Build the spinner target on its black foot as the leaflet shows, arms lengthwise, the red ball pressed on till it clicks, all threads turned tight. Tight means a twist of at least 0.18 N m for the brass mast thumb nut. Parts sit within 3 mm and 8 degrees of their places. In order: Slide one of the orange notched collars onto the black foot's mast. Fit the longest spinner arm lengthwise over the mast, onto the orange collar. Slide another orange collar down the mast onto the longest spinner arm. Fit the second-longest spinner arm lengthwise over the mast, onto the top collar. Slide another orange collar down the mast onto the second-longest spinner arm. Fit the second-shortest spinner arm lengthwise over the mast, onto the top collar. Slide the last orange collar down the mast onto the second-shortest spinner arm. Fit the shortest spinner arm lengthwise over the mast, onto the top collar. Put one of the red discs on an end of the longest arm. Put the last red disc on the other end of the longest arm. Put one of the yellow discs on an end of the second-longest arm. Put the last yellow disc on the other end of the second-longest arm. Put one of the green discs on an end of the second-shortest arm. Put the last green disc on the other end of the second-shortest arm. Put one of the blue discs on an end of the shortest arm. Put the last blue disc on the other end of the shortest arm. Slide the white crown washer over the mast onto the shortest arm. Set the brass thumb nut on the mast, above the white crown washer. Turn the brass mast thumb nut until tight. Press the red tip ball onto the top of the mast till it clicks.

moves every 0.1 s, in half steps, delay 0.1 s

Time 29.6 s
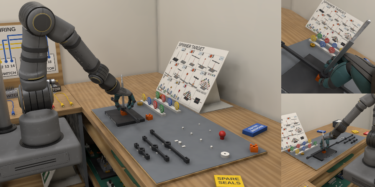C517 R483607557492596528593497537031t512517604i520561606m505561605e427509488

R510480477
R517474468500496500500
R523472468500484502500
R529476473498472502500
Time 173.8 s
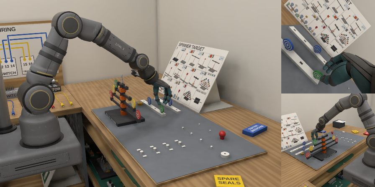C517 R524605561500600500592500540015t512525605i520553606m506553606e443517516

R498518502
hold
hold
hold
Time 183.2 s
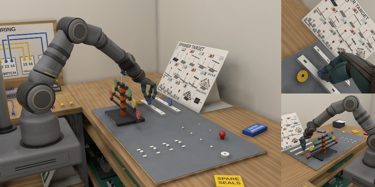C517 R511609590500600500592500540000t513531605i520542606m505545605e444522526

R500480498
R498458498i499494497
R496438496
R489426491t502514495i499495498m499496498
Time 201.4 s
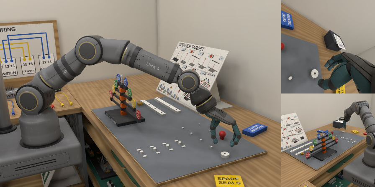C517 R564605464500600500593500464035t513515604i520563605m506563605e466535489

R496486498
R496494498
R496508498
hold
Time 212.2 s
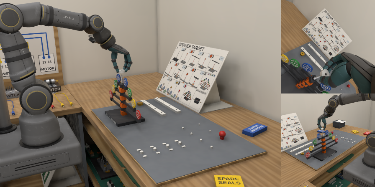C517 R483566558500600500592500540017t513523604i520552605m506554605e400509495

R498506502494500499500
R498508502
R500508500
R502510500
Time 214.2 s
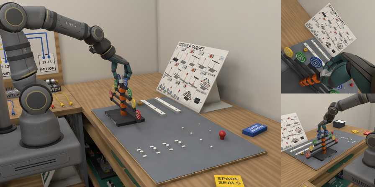C517 R483577558501600496592501540017t512524604i520552605m506555605e402509497

hold
Rt501507498i499498499m499495498
Rt500501500i500499500m500499500
Rt500499500i500501500m500501500
Rt500499500i500502500m500502500
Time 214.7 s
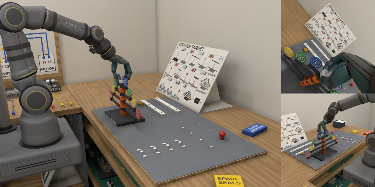C517 R483577558501600496592501540019t512522604i520553605m505555606e402509497

Rt500498500i500502500m500502500
Rt500498500i500503500m500503500
Rt500493500i500508500m500507500
Rt500495500i500508500m500506500
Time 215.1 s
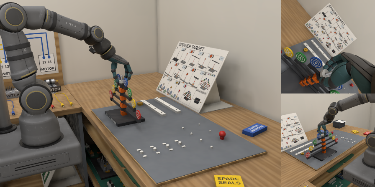C517 R483577558501600496592501540024t512520604i520556605m506558606e402509497

hold
hold
hold
hold
R502490500
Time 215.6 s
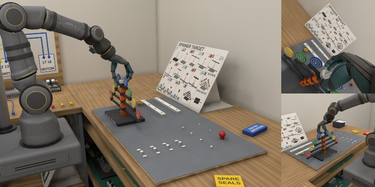C517 R483577558501600496592501540035t512516604i520563605m506564606e402509497

R500474500
R502454502
R504438504500496500500
R511436515500488500500
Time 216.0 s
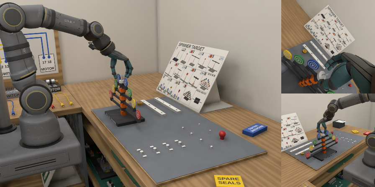C517 R483571559501600496592501540035t512516604i520563605m506564606e402509497

R517446528500476500500
R525468537500466500500
R526494539502460500500
R524514539502456502500
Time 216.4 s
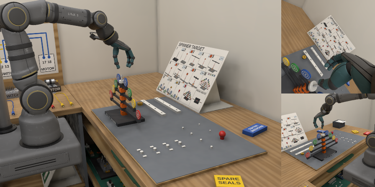C517 R485563564502600497584501554035t512516604i520563605m506564606e405508497

R525528537502456502500
R523536536500456502500
R523540534502458500500
R521542534502456500500
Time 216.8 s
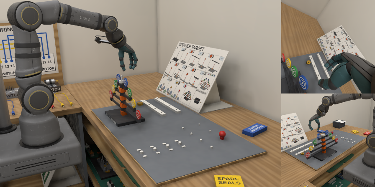C517 R489568571501600497566501575035t512516604i520563605m506564606e414508500

R523544532502456500500
R523546532502456500500
R523546532502456500500
R521546532502456502500
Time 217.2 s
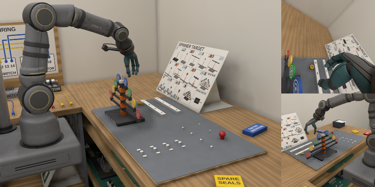C517 R493576577501600499543501590035t512516604i520563605m506564606e424509505

R521548532500456502500
R521548532500456500500
R521548532502458500500
R521548532502458500500
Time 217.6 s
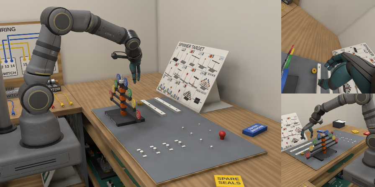C517 R497585583501600499516501599035t512516604i520563605m506564606e436512511

R521548532502458502500
R521548532500456500500
R521548532500456500500
R519548532502458500500
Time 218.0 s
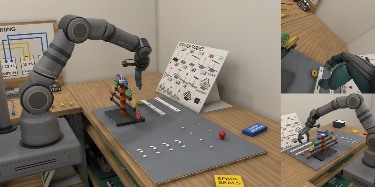C517 R501594589501600499489501599035t512516604i520563605m506564606e448520516

R519548530502460502500
R518546526502464500500
R512542519500474500500
R509532511500484500500
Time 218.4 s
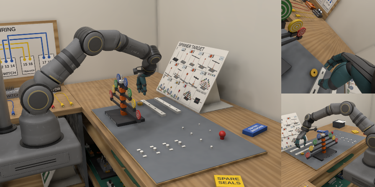C517 R504603595500600500464500593035t512516604i520563605m506564606e459532522

R504518504
R502506500
hold
hold
hold
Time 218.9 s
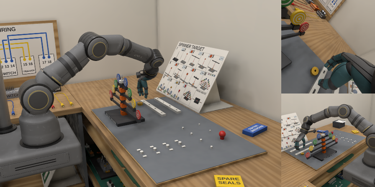C517 R505606596500600500460500592035t512516604i520563605m506564606e462536524

hold
R500498498
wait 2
R492512501
R484526502
R480536502
R480538500
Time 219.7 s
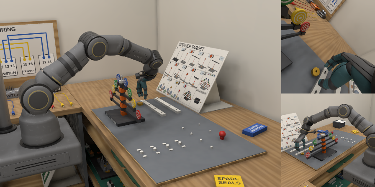C517 R503608596500600500460500592035t512516604i520563605m506564606e461536524

R484536496
R486530497
R492518495
hold
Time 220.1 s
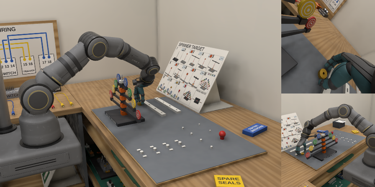C517 R500615596500600500460500592035t512516604i520563605m506564606e462536524

hold
hold
Rt501503500i500498500m500497500
Rt501505500i500496500m500494500
Ri500496500
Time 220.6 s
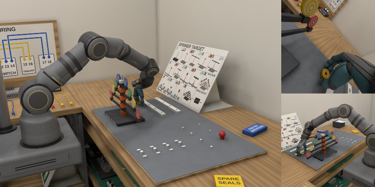C517 R500616596500600500460500592032t512517604i520562605m506562606e462536524

Rt500504500i500496500m500494499
Rt500504500i500496500m500494499
Rt500504500i500496500m500495500
Rt500499500i500496500m500501500
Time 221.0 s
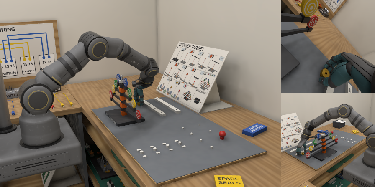C517 R500616596500600500460500592022t513521605i520557605m506556605e462536524

Ri500496500m500501500
Ri500495500
Rt500505499i499499500m500497499
Rt501511498i499498499m500495498
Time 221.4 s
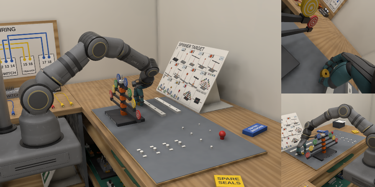C517 R500616596500600500460500592022t513520605i521553605m506556605e462536524

Rt501510498i499499499
R500496500i499497499
R500480500t500509498i499496499m499495499
R500462500t500511497i499495498m499494498
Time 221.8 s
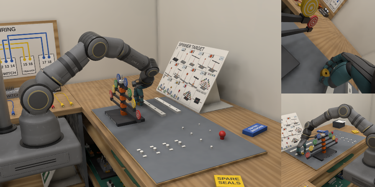C517 R500615596500600500460500592020t513522604i520554605m506555605e462536524

R500444496502502500500
R497432492502504500500i499494498m500494498
R492418481500514500500
R487408471500522500500
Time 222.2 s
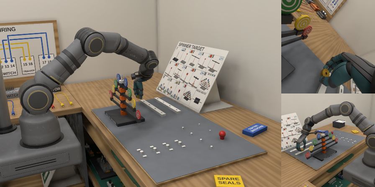C517 R499605595500600500462500592019t513523604i520554605m505555605e459532523

R482402458500532500500t501512497
R481400450500538500500t501513497m500493498
R477400446500542502500t501515496i499493498m500492497
R477404444500542502500t501516495
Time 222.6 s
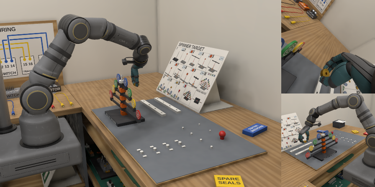C517 R496588588501600501482500598019t513523604i520554605m505555605e448520515

R474410439498542502500
R472416435498542500500
R471426429498542500500
R467438422500542500500
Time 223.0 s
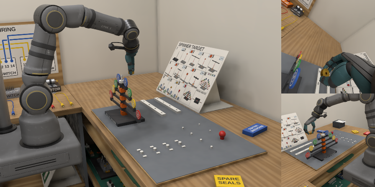C517 R491571577500600500509500600018t513523604i520554605m505555605e431510507

R466458414500540502500
R464476414500536502500
R473496431498526502500
R480510454498518502500
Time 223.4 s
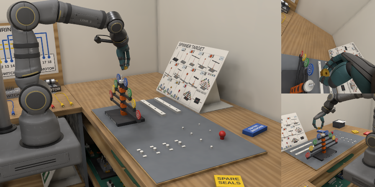C517 R485564562500600501533499594018t513523604i520554605m505555605e413508499

R492514477
Rt500510498i499495499m500494498
hold
hold
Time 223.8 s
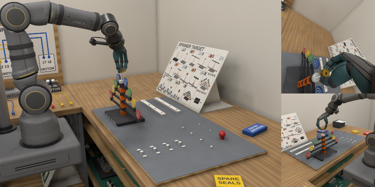C517 R483566558500600500538500592019t513523604i520554605m505555605e407508497

Rt500511497i500495499
hold
hold
hold
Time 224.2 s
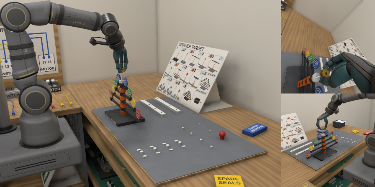C517 R483566558500600500538500592019t512523604i520554605m505555605e407508497

R502500500
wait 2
R502502500500500498500
R500508500501500494500
R498510500501500492500
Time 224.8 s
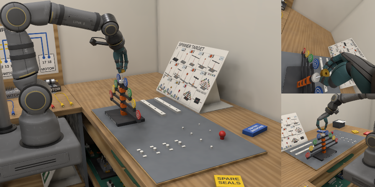C517 R483566558500600500538500592019t512523604i521553605m505555605e407508497

R498510500
R500508500
R502510500
R502512500
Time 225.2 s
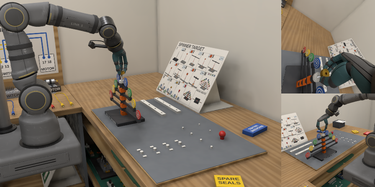C517 R483568558503600500538498592019t512523604i521553605m505555605e406508497

R502514500
R502512500
R502512500
R502512500
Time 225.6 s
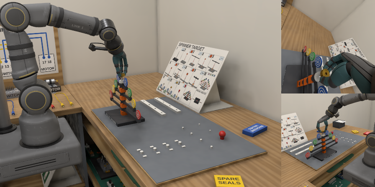C517 R483571558503600500538498592019t512523604i521553605m505555605e406508497

R500514500
R500514500t502511497
R500512500
R502508500
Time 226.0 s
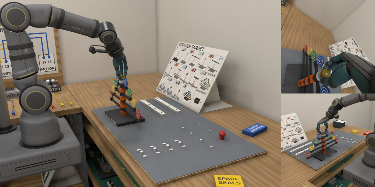C517 R483573558503600500538498592019t512522604i520553605m505555605e407508497

Rt502512497m500493497
Rt502514497m500492497
Rt503516496i499495498
Ri498494498m499492497
R500502500500506500500
R500502500500532500500
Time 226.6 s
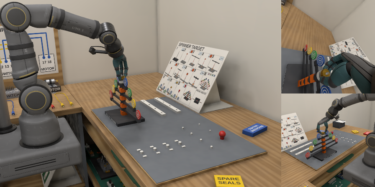C517 R483573558504600500538498592018t512522604i520553605m505554605e407508497

R502502500502558500500
R502502500504576500500
R502502500504580500500
R500502500504582500500e441516544
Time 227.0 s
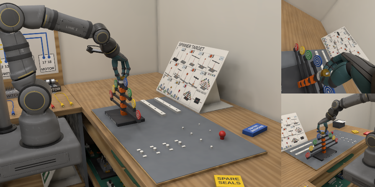C517 R483573558503600500568498574018t512523604i520553605m504554605e401509498

R500502500502576500500
R500504500502552498500
hold
hold
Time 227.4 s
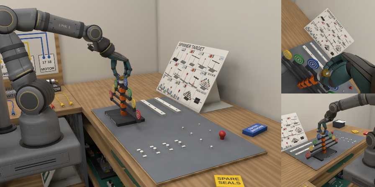C517 R483573558504600501591496541018t512523604i520553605m504555605e393511505

hold
R502500500
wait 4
R502500500
hold
hold
hold
Rt501510498i500496499m500494498
Rt500502500i500499500m500498500
Rt500499500i500501500m500501500
Rt500499500i500502500m500502500
Rt500498500i500502500
Rt501498500i500503500m500502500
Rt501495500i500506500m500505500
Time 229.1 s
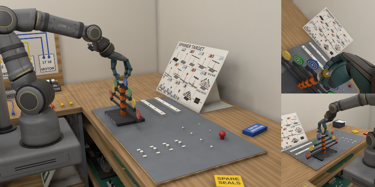C517 R483573558504600501592496540023t512521605i520555605m504557606e392512506

Rt501496500
Rm501503500
Rt500499500
R500500502500500502500i500501500
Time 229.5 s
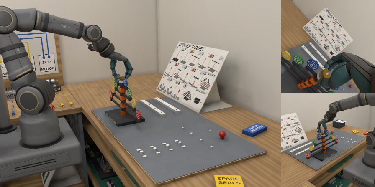C517 R483573558504600501592496540032t513517605i520561605m505561606e392512506

R497502514499500506500
R493504525499500508500
R491502531
R488502523
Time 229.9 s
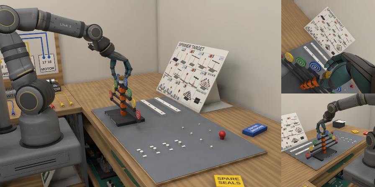C517 R482574561501600500592499540033t512516605i520562605m505561606e393511507

R487500493
R490500463
R501498450
R517500451
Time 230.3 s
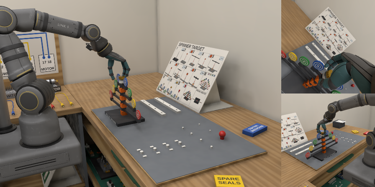C517 R479574560501600500592499540034t512516605i520562605m506565606e391512506

R535500455
R543500468m499493498
R540500502i499495500m500498499
R527500537i500498500
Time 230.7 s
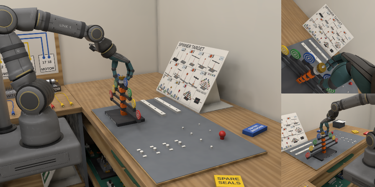C517 R485574553500600500592500540033t512516605i520563605m505561605e393511504

R505500551
R487500547
R468500543t505505500i500501500m500501500
R459500528t508508500
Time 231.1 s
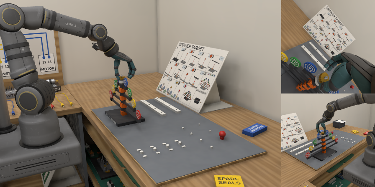C517 R485574561500600500592500540038t508510605i520561605m505561605e398510506

R465500493t504506499
R478498462t501502500
R499498450t499500500
R517500451t499499500
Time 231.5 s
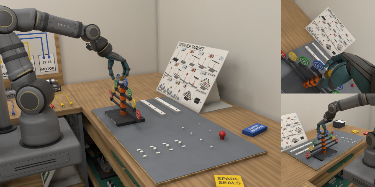C517 R479574560501600500592499540033t514518604i520562605m506565606e392512505

R535502455m499494499
R543502468i499497500m499493499
R540500504m500498500
R527498537
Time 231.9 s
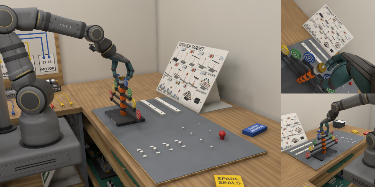C517 R485574553500600500592500540032t513517604i520562606m505561605e394511503

R505500551
R487500547
R468500543t505504500
R459500528t508508500
